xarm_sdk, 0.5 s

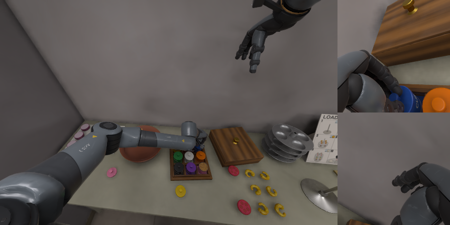R 577 -187 578, 0 0 -100, 100 0 0, 96, tips 17 -13 122, 29 106 123, 6 107 125, -18 107 121. L 580 -113 78, -1 0 -100, -74 68 1, 7, tips 16 -34 123, 24 -57 124, 6 -58 124, -14 -43 56. Base. Camera 133 11 724, 73 10 -67, 14 -99 0
right.set_servo_cartesian([577.5, -187.2, 578.1, -180.0, 0.0, 90.0])
right.set_gripper_position(850)
right.move_thumb(16.8, -12.7, 121.9)
right.move_index(29.1, 106.0, 123.5)
right.move_middle(5.6, 107.0, 124.6)
right.move_ring(-18.0, 106.8, 121.1)
left.set_servo_cartesian([580.4, -113.5, 78.0, 179.2, -0.4, -132.6])
left.set_gripper_position(59)
left.move_thumb(16.4, -34.4, 122.6)
left.move_index(24.5, -57.5, 123.8)
left.move_middle(5.6, -57.7, 124.0)
left.move_ring(-13.6, -42.9, 56.0)
base.move(0.0, 0.0, 0.0)

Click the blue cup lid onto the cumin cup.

right.set_servo_cartesian([577.2, -187.3, 578.1, -180.0, 0.0, 90.0])
left.set_servo_cartesian([579.0, -113.4, 73.9, 179.2, -0.4, -132.6])
left.set_gripper_position(0)
left.move_thumb(15.9, -33.8, 122.6)
left.move_ring(-13.4, -42.5, 56.4)
base.move(0.1, 0.0, 0.0)
